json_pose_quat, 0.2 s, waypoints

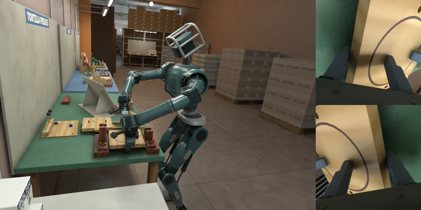R 468 200 857, 2 57 -82, -4 -82 -57, 57. L 472 342 856, -2 -58 -81, -3 -81 58, 57. Base. Camera 645 1332 1387, -30 -91 -29, -95 29 8
{"right": {"position": [0.468, 0.200, 0.857], "rotation": [0.297, -0.955, 0.022, -0.004], "gripper": 0.057}, "left": {"position": [0.472, 0.342, 0.856], "rotation": [0.305, 0.952, -0.017, -0.005], "gripper": 0.057}, "base": [0.000, 0.000, 0.000]}

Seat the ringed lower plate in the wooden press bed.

{"right": {"position": [0.467, 0.207, 0.855], "rotation": [0.308, -0.951, 0.015, -0.001], "gripper": 0.055}, "left": {"position": [0.472, 0.335, 0.851], "rotation": [0.306, 0.952, -0.014, -0.001], "gripper": 0.055}}
